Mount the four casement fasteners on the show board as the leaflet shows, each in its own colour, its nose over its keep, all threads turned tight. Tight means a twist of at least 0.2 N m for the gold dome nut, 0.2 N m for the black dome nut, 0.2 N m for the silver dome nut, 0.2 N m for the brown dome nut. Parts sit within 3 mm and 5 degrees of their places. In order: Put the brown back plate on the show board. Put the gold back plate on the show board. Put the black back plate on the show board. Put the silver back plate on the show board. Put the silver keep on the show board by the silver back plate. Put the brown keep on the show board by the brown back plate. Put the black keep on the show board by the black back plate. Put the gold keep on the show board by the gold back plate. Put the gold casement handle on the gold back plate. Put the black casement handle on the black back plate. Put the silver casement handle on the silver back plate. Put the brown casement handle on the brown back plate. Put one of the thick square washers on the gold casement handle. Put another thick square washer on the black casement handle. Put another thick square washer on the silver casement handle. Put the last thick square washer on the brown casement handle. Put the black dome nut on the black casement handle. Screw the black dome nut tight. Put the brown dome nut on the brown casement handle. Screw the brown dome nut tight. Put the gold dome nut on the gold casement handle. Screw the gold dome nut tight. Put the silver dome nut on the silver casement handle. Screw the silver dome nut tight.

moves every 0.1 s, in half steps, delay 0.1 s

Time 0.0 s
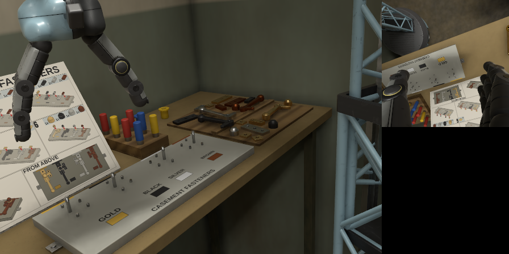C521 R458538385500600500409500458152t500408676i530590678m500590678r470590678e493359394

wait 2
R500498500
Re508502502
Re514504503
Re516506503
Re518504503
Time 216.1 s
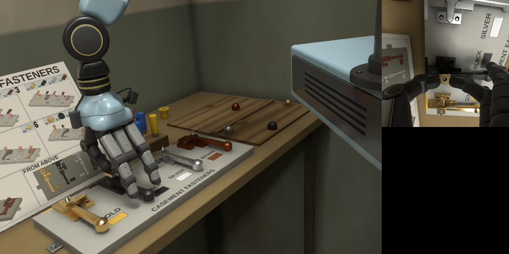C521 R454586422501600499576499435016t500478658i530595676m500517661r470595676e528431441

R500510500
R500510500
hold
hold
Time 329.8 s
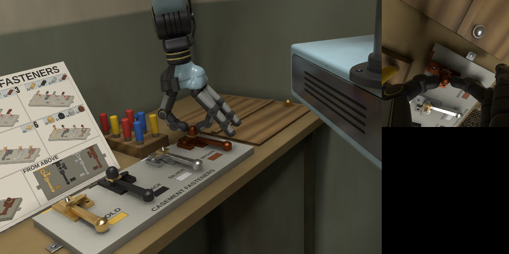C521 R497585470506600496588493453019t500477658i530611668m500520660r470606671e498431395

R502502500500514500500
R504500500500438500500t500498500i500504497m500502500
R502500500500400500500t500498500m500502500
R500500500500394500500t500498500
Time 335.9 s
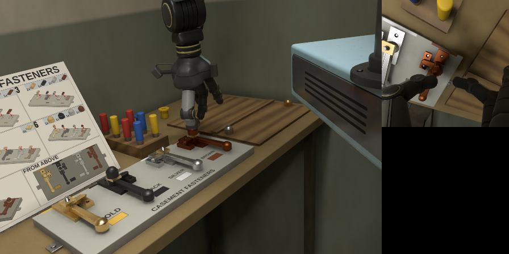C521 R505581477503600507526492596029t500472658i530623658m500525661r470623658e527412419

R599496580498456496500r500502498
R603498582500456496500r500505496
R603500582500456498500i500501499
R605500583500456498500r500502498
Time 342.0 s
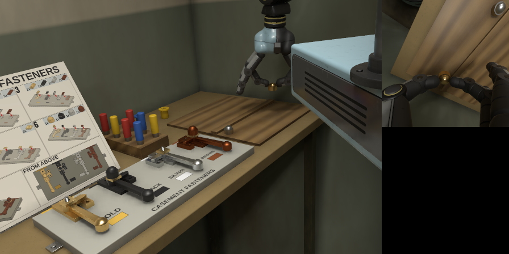C521 R554575515494600508400493504019t500477658i530595676m500519661r470595676e591411453

R396498403498420500500
R398498404498420500500e476494493
R400500404498422500500e472498494
R398500404496422500500e470504498
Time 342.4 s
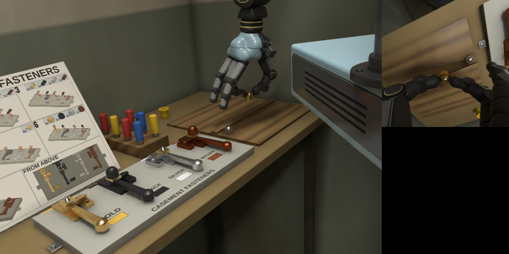C521 R534575495491600503413494450019t500477658i530595676m500519661r470595676e586409450

R396500403496422500500
R396500403498422500500
R398500404498422500500
R398500406498420500500
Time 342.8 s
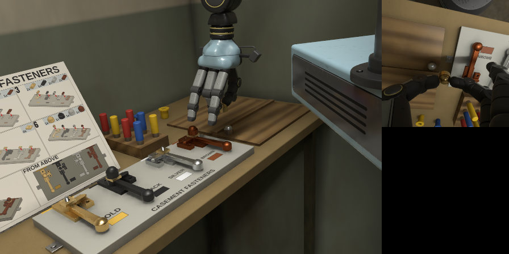C521 R513575475493600497453494412019t500477658i530595676m500519661r470595676e577411450

R398500406498422500500
R398500404498422500500
R396498401500422500500
R396500403500422500500
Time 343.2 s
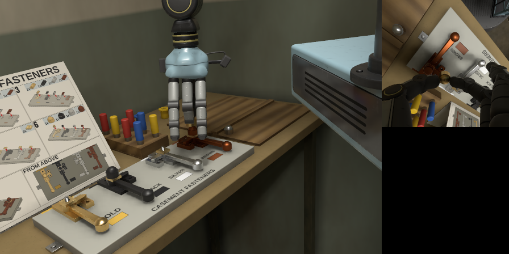C521 R492575455497600493508493401019t500477658i530595676m500519661r470595676e566416451

R396500403500422500500
R398500404498422500500
R398500402500422500500
R398500404500422500500
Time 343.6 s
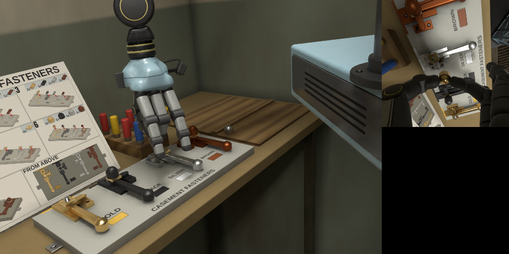C521 R471575435502600492560493420019t500477658i530595676m500519661r470595676e551424452

R396500401500422500500
R398500404500422502500
R403502408502426502500
R411504414502432502500
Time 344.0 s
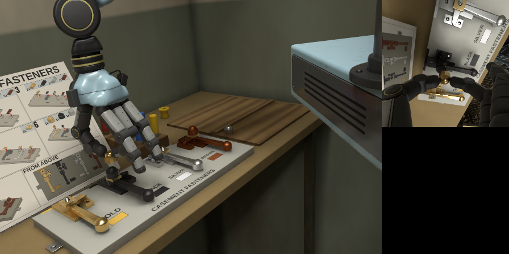C521 R450575416506600494593493464019t500477658i530595676m500519661r470595676e533435449

R424508427502442500500
R439512442502452502500
R458518459500464502500
R474520474500476502500
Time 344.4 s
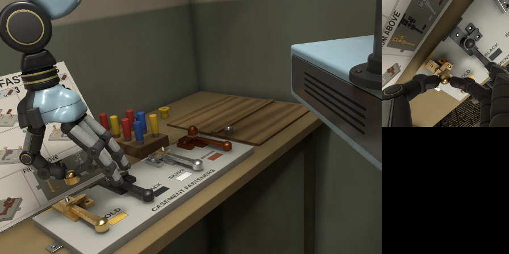C521 R437578403507600497600493499019t500477658i530595676m500519661r470595676e520444444

R489514487500488500500
R496506496500494502500
hold
hold
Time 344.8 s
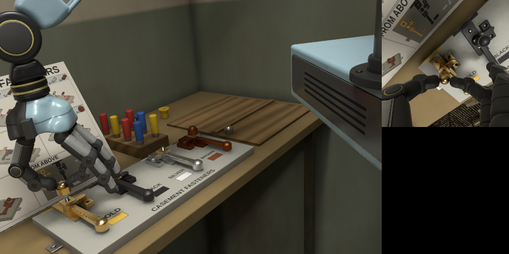C521 R436580402507600498600493505019t500477658i530595676m500519661r470595676e518446443

hold
hold
R502502500
R500506500500500498500
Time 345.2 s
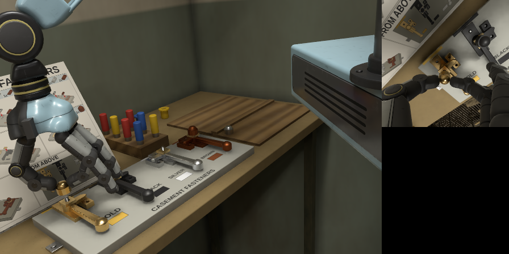C521 R436580402507600498600494505019t500477658i530595676m500519661r470595676e518446443

R500510500
R500512500
R502512500
R502512500
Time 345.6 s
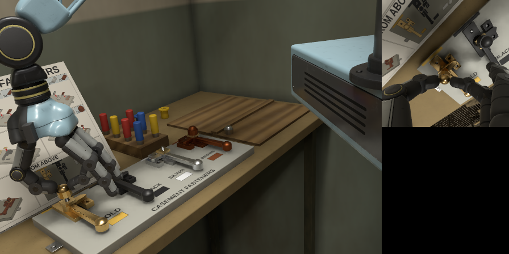C521 R436583402508600498600493505019t500477658i530595676m500519661r470595676e517448443

R500512500
R500510500
R500498500
Rt500507497i500499500m500486492r500499500
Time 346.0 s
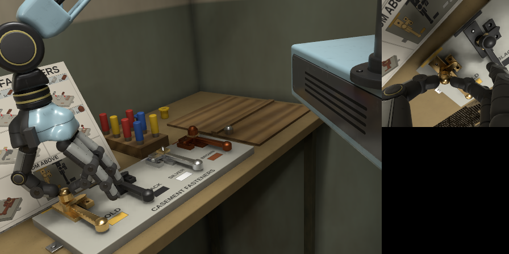C521 R435584402507600498600493505019t500477658i530595676m500519661r470595676e516449443

hold
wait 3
R502500500500506500500
R500500500502536500500
R500500498504570498500e483454451
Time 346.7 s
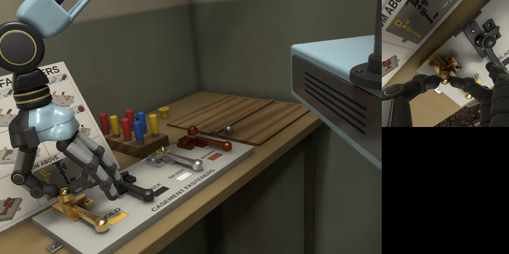C521 R435584402507600497600493502018t500477658i530594676m500519661r470594676e516448442

R500502498506592498500e473430420
R500502500504602498500e476438426
R500502500500606500500
R500502502500606500500
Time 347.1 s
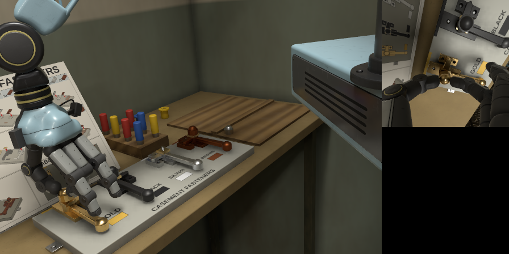C521 R435584402506600496580493440019t500477658i530594676m500519661r470594676e512436429

R500502502500606500500
R500502502500606500500
R500502500498606500500
R500502500500606498500
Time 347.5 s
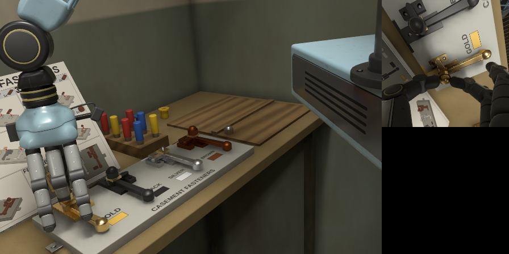C521 R435584402501600493517493402019t500477658i530594676m500519661r470594676e511430421

R502502500500606498500
R502502500500608500500
R502502500500610500500e484472429
R502502500500610500500t500503499m500493497
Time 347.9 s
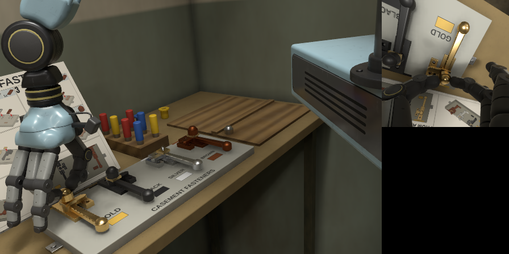C521 R435584402496600494444493418019t500477658i530594676m500519661r470594676e509424409

R502502500500610500500t500499500m500499500
R502502500500564500500m500501500
R502502500500480500500t500499500
R502500500500414500500t500498500m500502500
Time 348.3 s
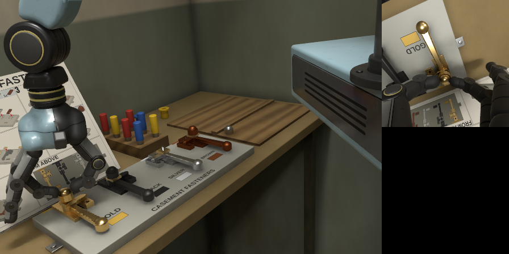C521 R435584402494600497408493461019t500476658i530594676m500519661r470594676e507422401

R500500502500390500500t500497500m500503500
R500500500500388500500t500498500
R498500498500390500500t500499500i500502499m500502500r500502499e512528563
R500500500500392500500t500501500i500515492r500515492
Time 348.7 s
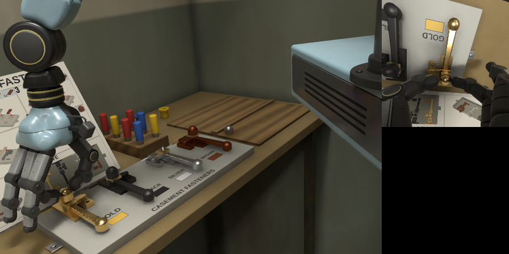C521 R435585402497600494460493408025t500474658i530594676m500522661r470594676e510427416

R500500498500394500500i500517491r500520489
R500500500500394500500i500516490m500500499r500517490
R500498502500394500500i500515489r500514490
R500500500500394500500i500513491r500511491
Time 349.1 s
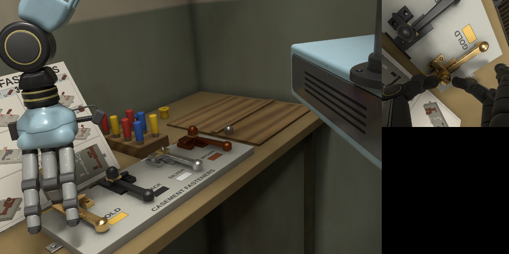C521 R435584402503600494535493406024t500475658i530612666m500523660r470614666e512433426

R502500498500394500500r500509493
R500500498500394500500i500505496
R502500498500396500500t500503500m500497500e507542543
R500500498500398500500t500505500m500495500e513554555
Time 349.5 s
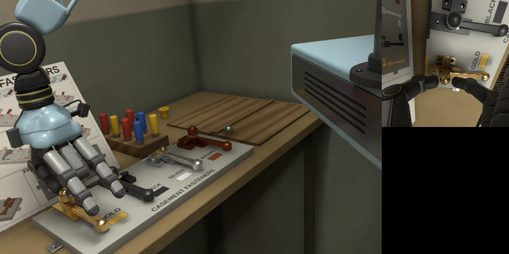C521 R435584402507600497590493456024t500475658i530624658m500523660r470624657e513441434

R502502502500424500500e508534533
R500500500500498500500t500499500m500495500e491482477
R502500498500568500500t500501499m500497498e485456451
R500500498500604500500t500503498i500495504m500495497r500496504
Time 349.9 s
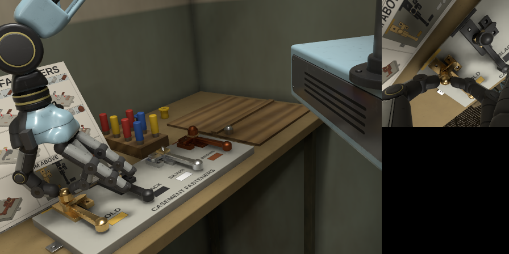C521 R435584402507600499598493483019t500477658i530624657m500519661r470624657e513440434

R500502502500608500500i500493506m500495497r500494505
R500500502500608500500t500504498i500492506m500493497r500493506
R502500502500608500500t500505498i500492506r500493505
R502500502500606500500i500492506m500492497r500493505
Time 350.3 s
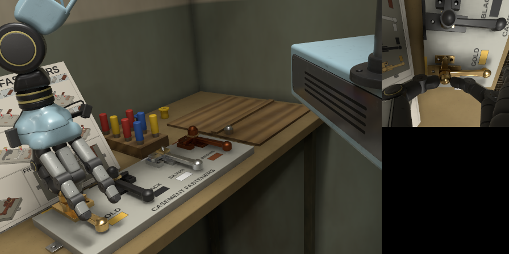C521 R435585402504600494560493420019t500477658i530617663m500519660r470618663e512434427

R502500502500606500500i500492505m500491496r500493505
R502500500500606500500t500506497i500492505m500490495r500492505
R502500500500606500500i500492505m500489495r500492505
R502500500500606500500t500507497i500492505m500488495r500492505
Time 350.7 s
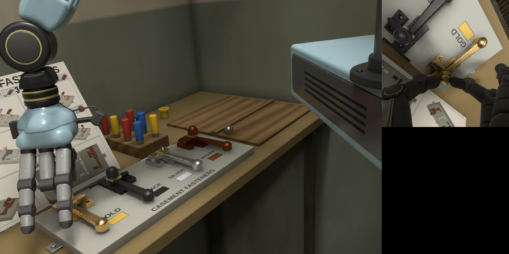C521 R435585402499600493488493401019t500477658i530607670m500519660r470609669e510428417

R502500500500608500500i500492504m500488494r500492504
R502500500500610500500t500505497i500496502m500491496r500496502
R502500498500610500500t500501499i500503499m500497499r500502499
R502500498500596500500t500499500i500506497m500501500r500506497e482482427
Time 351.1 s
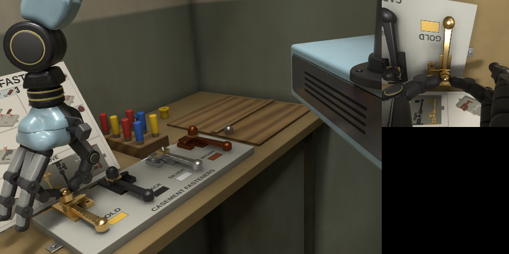C521 R435585402495600495422493437019t500477658i530600674m500519660r470601673e507422404

R502500498500524500500
R500500500500442500500t500499500m500502500
R500500504500396500500t500498500m500502500
R500500502500388500500i500504498m500502500r500504498
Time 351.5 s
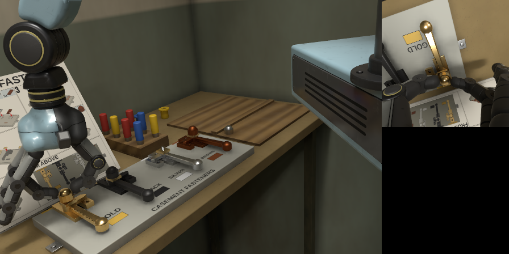C521 R435585402495600495422493438021t500476658i530605671m500521660r470606671e508423407

R500500496500390500500t500499500i500511493r500510493
R500500498500392500500i500512491r500511492
R500500502500392500500i500512491r500511491
R500500500500394500500i500509493r500509493e509532551
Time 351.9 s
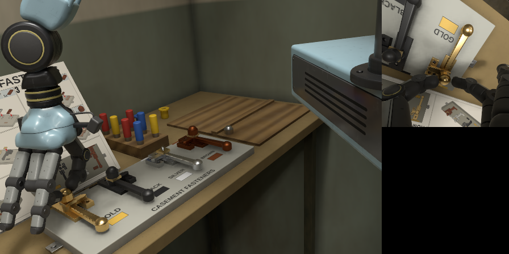C521 R435585402499600493488493401024t500475658i530616664m500522660r470616664e511429420

R500500500500394500500i500506495r500506495
R500500498500394500500i500503497r500503497
R500500500500394500500
R500500500500396500500
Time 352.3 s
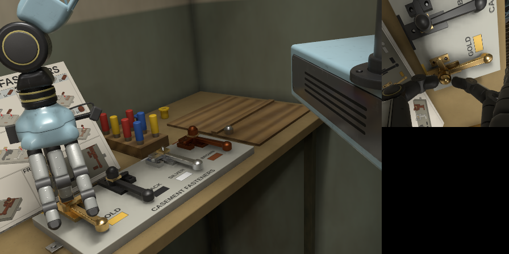C521 R435585402504600495560493420024t500475658i530623658m500522660r470621660e512436429

R502500498500396500500t500502500i500501499m500498500r500505496e507540543
R502500498500396500500t500505500m500495500e516566567
R502500500500400500500t500505500m500495500e520576573
R500500502500456500500t500499500m500495500e508532531
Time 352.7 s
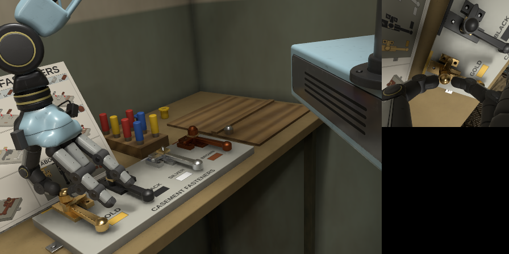C521 R435584402507600499598493482019t500477658i530624657m500520660r470622659e515448441

R502502498500534500500t500500499m500498498e486460459
R500502496500588500500t500503498i500496503m500493496r500499500e473420414
R498500498500606500500i500493506m500495498r500496503
R500500502500608500500m500495498r500496503e489456447
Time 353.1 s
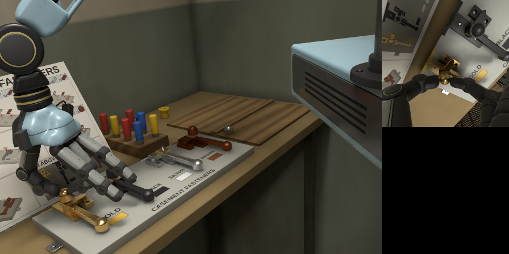C521 R435585401507600497591493459019t500477657i530622659m500519660r470621661e512438430

R502500504500608500500i500494505m500494498r500498501
R502500502500606500500t500504498i500492506m500493497r500501500
R502500502500606500500t500505498i500492506m500492497r500501499
R502500502500606500500t500506498i500492505m500491496r500500499
